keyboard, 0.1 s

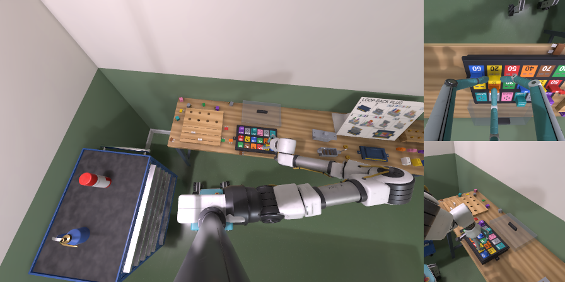R 384 1026 372, 3 93 36, -81 -19 56, 28, tips 0 -22 199, 19 11 199, -15 8 198. Base. Camera 1094, -1 93 36, 100 1 0

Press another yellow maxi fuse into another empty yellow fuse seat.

> f1 s1 x15
